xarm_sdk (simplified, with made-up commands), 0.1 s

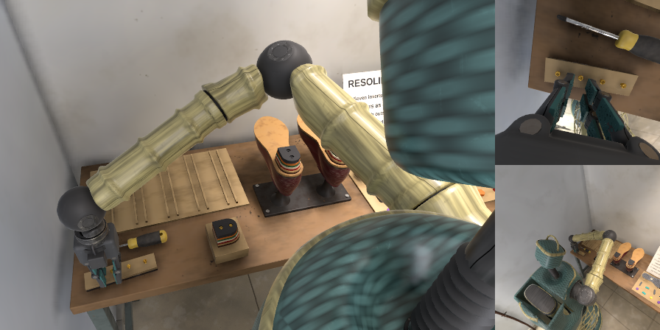R 544 288 49, 0 -1 -100, -14 -99 1, 23. Base. Camera 2 204 822, 66 -32 -67, -41 -91 3
arm.set_servo_cartesian([544.4, 287.7, 48.6, 179.7, -0.3, -8.3])
arm.set_gripper_position(173)
base.move(0.0, 0.0, 0.0)

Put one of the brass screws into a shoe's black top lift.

arm.set_servo_cartesian([543.6, 288.0, 39.4, 179.7, -0.3, -8.3])
base.move(0.2, 0.1, 0.0)
